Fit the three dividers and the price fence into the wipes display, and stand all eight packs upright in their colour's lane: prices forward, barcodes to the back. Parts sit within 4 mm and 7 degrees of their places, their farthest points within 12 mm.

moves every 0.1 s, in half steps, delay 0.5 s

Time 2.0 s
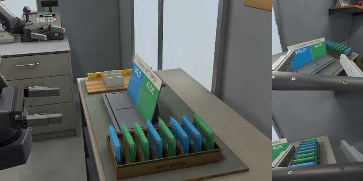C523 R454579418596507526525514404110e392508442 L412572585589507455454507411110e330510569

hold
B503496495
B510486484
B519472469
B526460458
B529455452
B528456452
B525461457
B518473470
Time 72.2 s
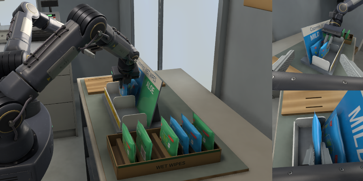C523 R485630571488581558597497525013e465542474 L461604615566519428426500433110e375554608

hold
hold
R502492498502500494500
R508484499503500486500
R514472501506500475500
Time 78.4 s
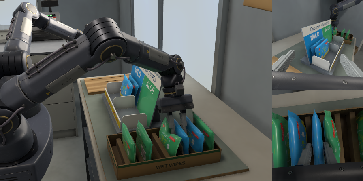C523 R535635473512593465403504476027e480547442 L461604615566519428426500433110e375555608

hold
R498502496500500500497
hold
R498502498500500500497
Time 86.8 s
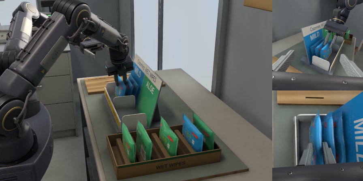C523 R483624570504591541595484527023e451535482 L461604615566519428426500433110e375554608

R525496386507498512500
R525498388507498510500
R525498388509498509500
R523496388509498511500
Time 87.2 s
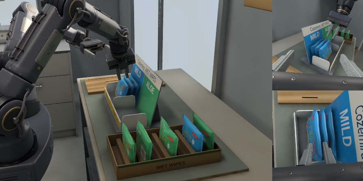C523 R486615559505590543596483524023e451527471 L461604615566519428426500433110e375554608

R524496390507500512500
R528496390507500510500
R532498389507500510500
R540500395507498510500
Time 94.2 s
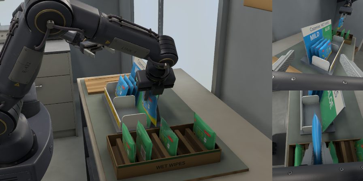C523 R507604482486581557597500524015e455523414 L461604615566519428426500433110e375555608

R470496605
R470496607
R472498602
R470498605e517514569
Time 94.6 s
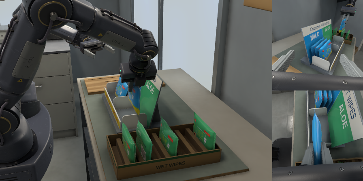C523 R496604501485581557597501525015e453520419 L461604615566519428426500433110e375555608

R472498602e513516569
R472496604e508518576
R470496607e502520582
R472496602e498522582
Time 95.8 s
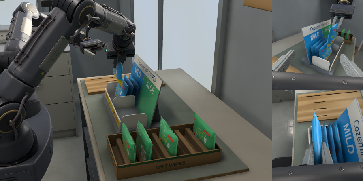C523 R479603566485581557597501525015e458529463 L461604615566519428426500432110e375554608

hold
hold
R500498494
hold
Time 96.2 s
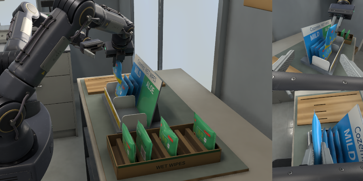C523 R478603569485581557597501525015e458530467 L461604615566519428426500433110e375554608

hold
hold
hold
hold
hold
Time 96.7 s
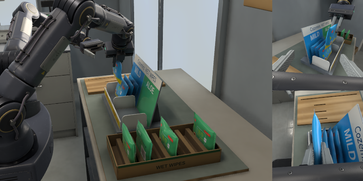C523 R479603568485581557597500525015e458530467 L461604615566519428426500433110e375554608

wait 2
R492514497
R484534495
R473560492500498500500
R469572490
R477574492
R492566497
R504552500
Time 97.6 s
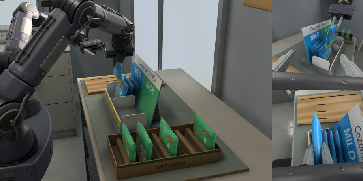C523 R478604568485581557597500525015e458530467 L461604615566519428426500433110e375554608

R506544500
R506532500
R502524498
R500512496
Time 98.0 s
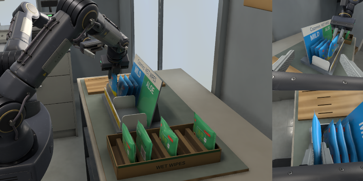C523 R473618567484581557597500526015e460533468 L461604615566519428426500433110e375554608

hold
hold
hold
R498498498500500500507
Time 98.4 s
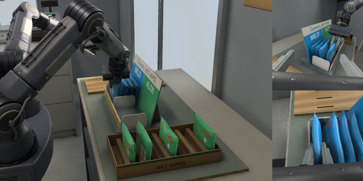C523 R474628568484581557597501526015e463538471 L461604615566519428426500433110e375554608

hold
hold
hold
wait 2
R500496498500500498500
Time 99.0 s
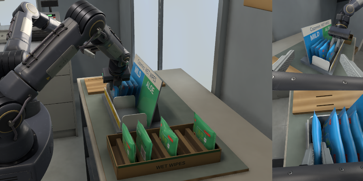C523 R474630568484581557597500526015e464539471 L461604615566519428426500433110e375554608

R506490500503500492500
R512480501505500482500
R520470502508502473500
R520460504508502469500
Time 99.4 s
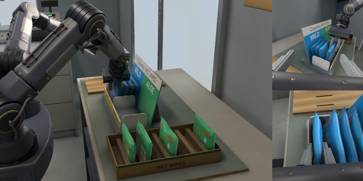C523 R474630568484581557597500526022e464539472 L461604615566519428426500433110e375554608

R520452498506502475500
R511446489503500488511
R511450457500500500500
R510460425498500504500e511474429
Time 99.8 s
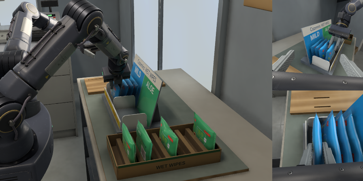C523 R476628568491581559596492526022e462537471 L461604615566519428426500433110e375554608

R512478399498500506500e519476412
R512496391498500506500
R512506389498500506500
R512508389
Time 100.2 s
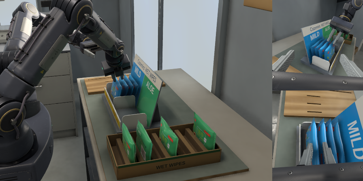C523 R480618567503579562594478524022e456530469 L461604615566519428426500433110e375554608

R510506389498500504500
R512506389498500506500
R512506389
R511508387498498504500
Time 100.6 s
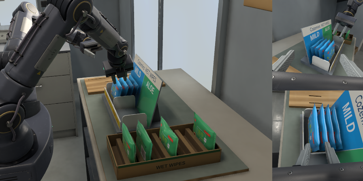C523 R483615547500579561595482524033e458525453 L461604615566519428426500433110e375554608

R510506389498498506500
R512506391498500506500
R512506391498500504500e477502432
R511506387498500504500
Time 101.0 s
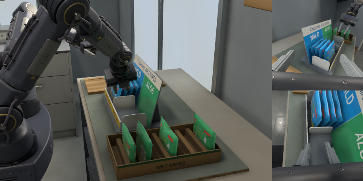C523 R485616524497580560596485524033e459523435 L461604615566519428426500433110e375554608

R511506387498500504500
R512506389498500504500
R512508393498500506500
R510506399
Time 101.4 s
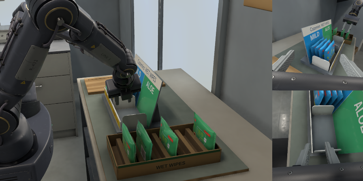C523 R488618502494580560596488525033e456522418 L461604615566519428426500433110e375555608

R510506417498500504500
R506502441
R502502470
hold
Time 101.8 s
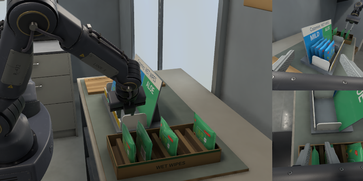C523 R490619479492580559596491525033e449522406 L461604615566519428426500433110e375555608

hold
hold
hold
hold
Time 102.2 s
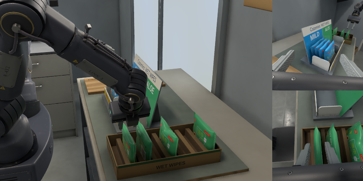C523 R492620464490581558597494525033e445522401 L461604615566519428426500433110e375555608

R498500500
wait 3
R500514498
R500532498500500498500
R502548498502500496500
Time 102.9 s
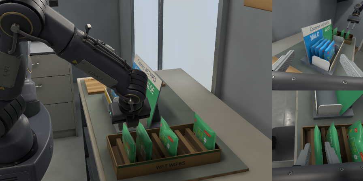C523 R492620463490581558597494525033e445522401 L461604615566519428426500433110e375555608

R502554498
R500550498502500498500
R500540498500500498500
R500522498500500498500
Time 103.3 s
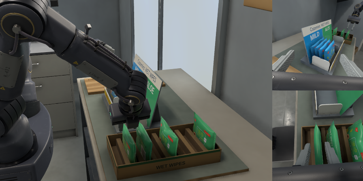C523 R492622463490581558597494525033e446523401 L461604615566519428426500433110e375555608

hold
hold
R498498498500500498497
hold
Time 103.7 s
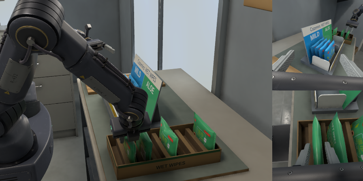C523 R493633463491580559596492525033e453528399 L461604615566519428426500433110e375555608

hold
hold
R500500498500500500497
hold
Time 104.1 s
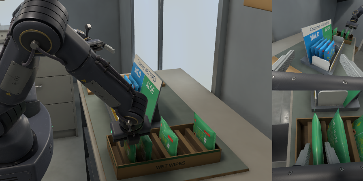C523 R493635463492581559596491525033e454529399 L461604615566519428426500433110e375555608

R498500498500500500497
hold
R498498498500500500497
hold
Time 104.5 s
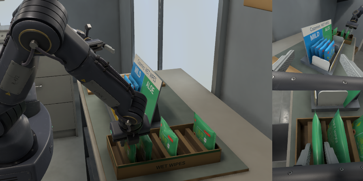C523 R493635463493581559596491525027e454529399 L461604615566519428426500433110e375555608

R500498500500500500497
hold
R498500498502500500497
hold
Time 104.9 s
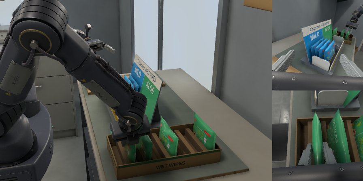C523 R493635463493581558596491525022e454529399 L461604615566519428426500433110e375555608

R498498498500500500497
hold
hold
hold
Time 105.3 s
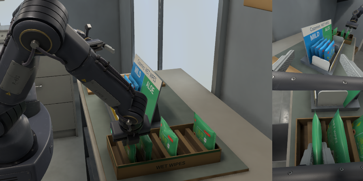C523 R493635463493581558596491525018e454529399 L461604615566519428426500433110e375555608

R498480498e488494495
R496456496
R494432496500500502500
R494412500500500504500
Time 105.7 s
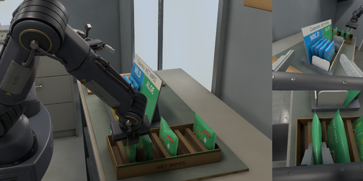C523 R493635463492581559596491525016e454529399 L461604615566519428426500433110e375555608

R497400508499500508500
R502402522497500512500
R504424554497500512500
R505456586499500508500
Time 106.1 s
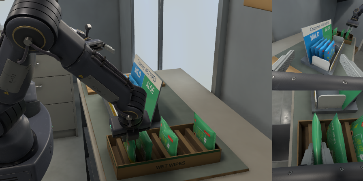C523 R492629463492581558596491525016e451527399 L461604615566519428426500433110e375555608

R504478606
R504488610
R504494608
R504494610
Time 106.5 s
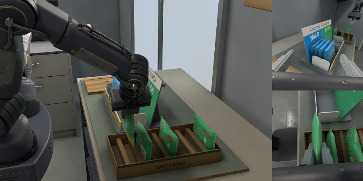C523 R492610467487581557597498525016e442520403 L461604615566519428426500433110e375555608

R504492608e548518552
R504492610
R504492606
R504492600
